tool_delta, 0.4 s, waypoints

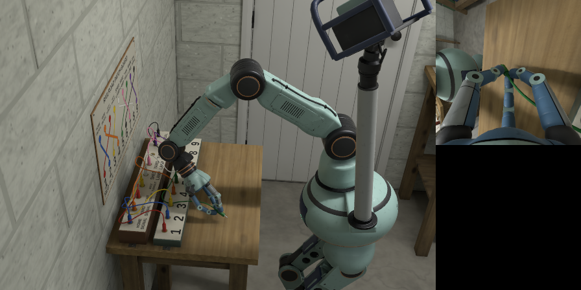R 13 1195 1328, 59 71 -39, -59 70 39, 7, tips 0 -17 149, 7 6 146, -7 6 146. Base. Camera 1239, 1 57 82, 100 -2 0

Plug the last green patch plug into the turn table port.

R500489489499500500493t500512494i497492497m504493497
